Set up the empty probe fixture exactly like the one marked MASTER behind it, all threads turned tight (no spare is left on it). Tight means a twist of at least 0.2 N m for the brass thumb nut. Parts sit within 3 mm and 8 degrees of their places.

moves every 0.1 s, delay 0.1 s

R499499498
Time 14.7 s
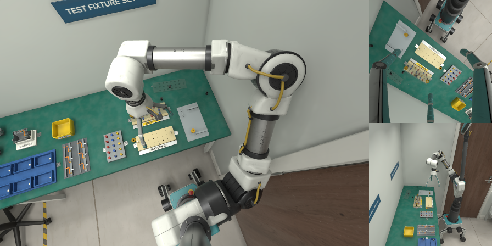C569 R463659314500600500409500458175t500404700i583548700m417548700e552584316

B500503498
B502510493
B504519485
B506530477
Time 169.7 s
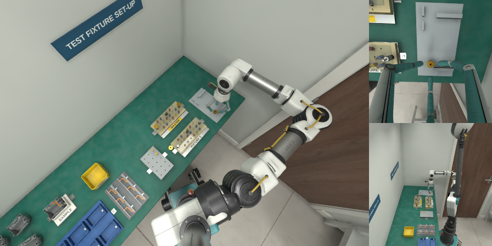C569 R545723361500600500594500535036t500475698i521512698m478513698e620651313

R500501498t500505499i493496499m507496499
R500511498500500499500t500499500i500500501m501500500
R501522498t500498501i502501501
R500528498
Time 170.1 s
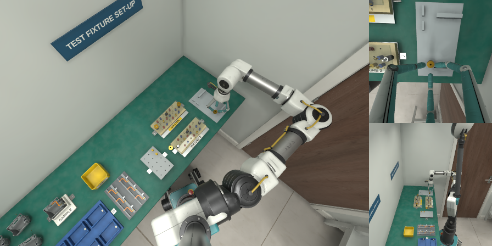C569 R545725361500600500594500535032t500476699i519511699m481511699e620651314

R500526498m498501501
R500516498
R500507499
hold
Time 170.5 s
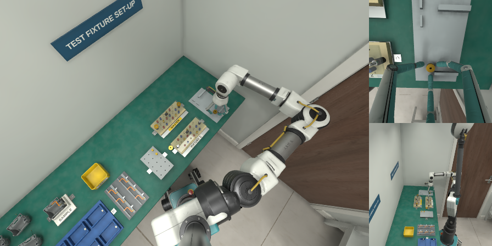C569 R545733361501600500594500535038t500474700i522513700m478513700e620653314

hold
hold
Rt500506500i495497500m505497500
hold
Rt500506500i495497500m505497500
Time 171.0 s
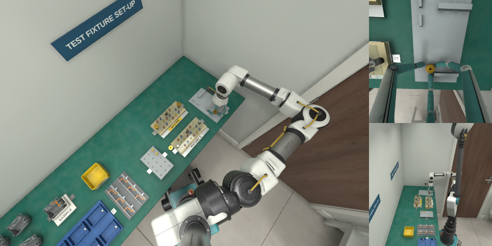C569 R546734361500600500594500535029t500479700i518511700m482511700e620653314

Rt500504499i496497499m504497499
Rt500510497i488493496m512493496
Rt500510497
R498492497500498500500t500507498i491495497m508496497
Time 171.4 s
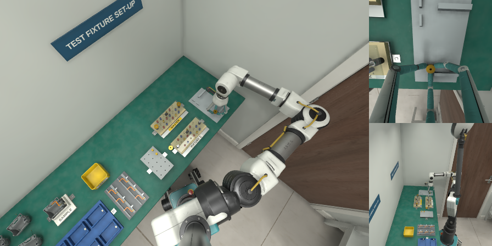C569 R546734361500600500594500535020t500484699i515509699m486508699e620653313

R496481496500494500500i492495497
R490472492500482500500t500505499i493495498m507496498
R483469486500465500500m506497498e494491506
R477473482500451500500t500504499e492490508
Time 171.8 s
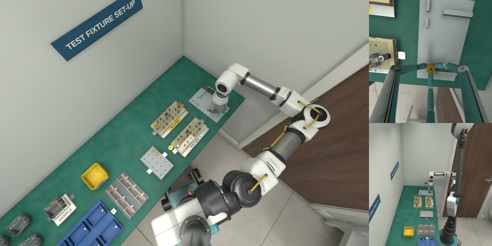C569 R542726358500600500582500557021t500484699i515509699m486508699e619651314

R475477480500443500500i494496498m505497499
R476481479499440500500t500503499i495497498m504498499
R476483480499439500500
R476484480499440500500i496497499m504498499
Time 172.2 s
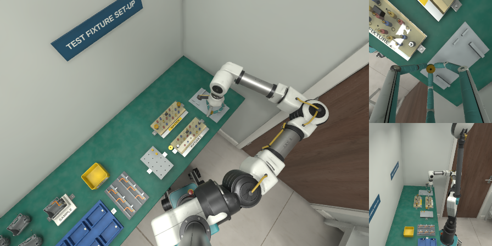C569 R535720353500600500535500594021t500483699i515509699m486508699e616649318

R476484480500440500500e490493510
R475484479500440500500t500503499e489490510
R473484478499439500500
R473492478499447500500
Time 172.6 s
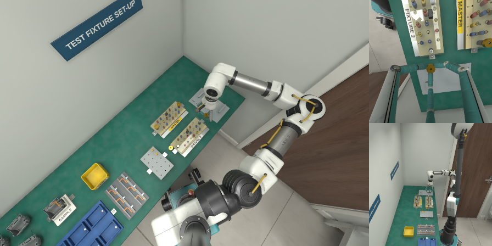C569 R527715346501600500466500594021t500483699i515509700m486509699e611645322

R477505481499460500500
R484513486500476501500
R492511492500488501500
hold
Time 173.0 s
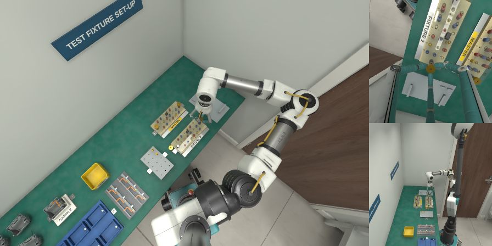C569 R521718341500600500434500575021t500483699i515509700m486509699e608645325

hold
hold
R500501499501501500500
R500503500502501500500
R500505500
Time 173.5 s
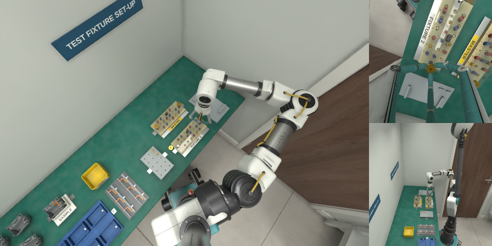C569 R521718341500600500434500575021t500483699i515509700m486509699e608646325

R500505499
R500506499
R499507499
R499505499
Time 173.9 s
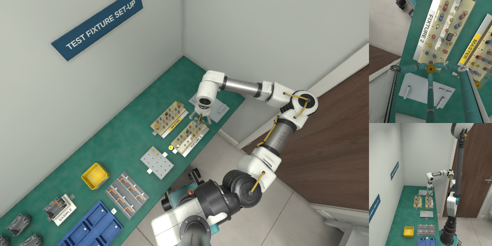C569 R521721341500600501434499575021t500483699i515509700m486509699e608647325

hold
Rt500502500i495498498m503499499
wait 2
Rt500507498i490494496m508496497
Rt500512496i483490494m515492495
Rt500515494i479488491m519490492
Rm519490492
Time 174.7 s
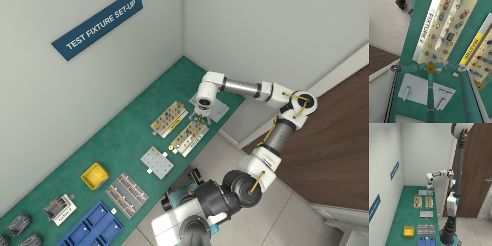C569 R521722341500600501434499575019t500484699i515508699m487508699e608647325

R499499499500512501500i479488491
R499499499500534501500t500516495i476486490m521489491e501498498
R499499499500555500500t500518494i474485489m523488490
R498499499499567500500t500519493i473485488m524488489
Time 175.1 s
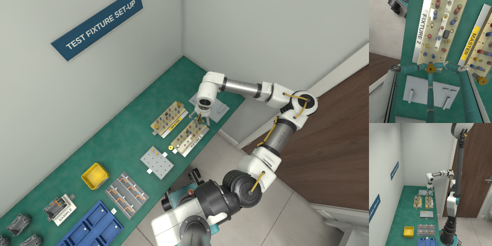C569 R521722341500600501469499595018t500484698i515508699m487508698e608646325

R498499499499571500500m524488490
R498499500499572500500e500500500
R498499500500572500500
R498499500500572500500
